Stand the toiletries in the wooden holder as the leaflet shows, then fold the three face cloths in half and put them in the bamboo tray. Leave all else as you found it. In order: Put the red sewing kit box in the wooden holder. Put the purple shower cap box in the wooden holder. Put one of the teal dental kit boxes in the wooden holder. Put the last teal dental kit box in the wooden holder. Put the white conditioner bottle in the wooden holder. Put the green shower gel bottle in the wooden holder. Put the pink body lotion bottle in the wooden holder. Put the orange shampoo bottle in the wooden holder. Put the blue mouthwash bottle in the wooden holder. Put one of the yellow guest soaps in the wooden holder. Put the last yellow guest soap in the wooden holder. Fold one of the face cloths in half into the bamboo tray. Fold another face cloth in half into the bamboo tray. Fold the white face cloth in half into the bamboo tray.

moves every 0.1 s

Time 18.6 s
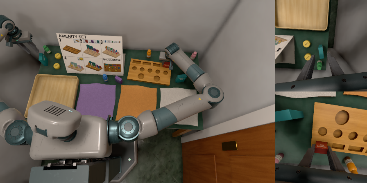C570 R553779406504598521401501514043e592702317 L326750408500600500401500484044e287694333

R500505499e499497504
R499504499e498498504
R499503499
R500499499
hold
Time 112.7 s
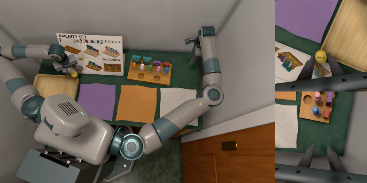C570 R591752400500600500509500600044e587695315 L396766377499600500413499452044e309706373

L572502493500510500500e576512559
L572503494500510499500e579510551
L571503495500509499500e579508544
L571502497500509499500e578506538
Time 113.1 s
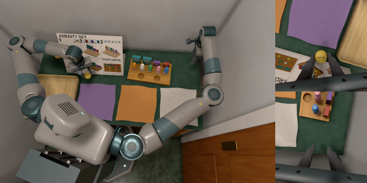C570 R592752400500600500509499600044e587694315 L418768375499600500408499461044e333710391

L571501498500509499500
L571501498500509499500
L571502499500508499500
L571502499500508499500
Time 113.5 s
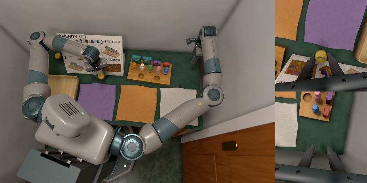C570 R592752400500600501509499600044e587695315 L441768375499600499405499470044e359711401

L571502500501508499500
L570501500501508499500
L570501500501508499500
L570501500500508499500
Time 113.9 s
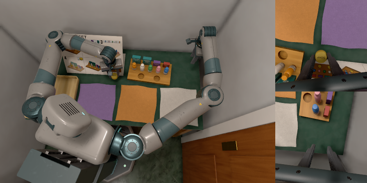C570 R592752400500600501509499600044e587695315 L464769376499600499402499479044e382712403

L570502500500508499500
L570502500500508499500
L570502501501508499500
L570501501501508499500
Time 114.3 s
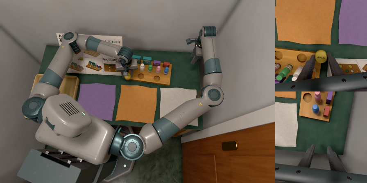C570 R592752400500600501509499600044e587695315 L487770376499600499401499488044e404712402

L570501501501507499500
L568502501500507499500
L565503502500506499500
L561505503501505499500
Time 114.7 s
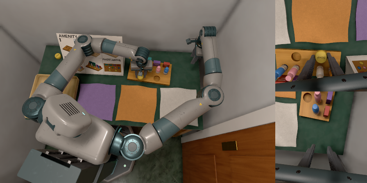C570 R592752400500600501509499600044e587695315 L509771377498600499400498495044e425711396

L557506504501504498500
L552507505
L548508506
L543509507
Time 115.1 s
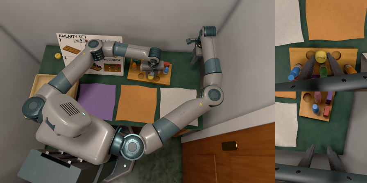C570 R592752400500600501509499600044e587695315 L526774378499600499400499498044e440710388

L539511506
L530514505
L521517504
L511518503
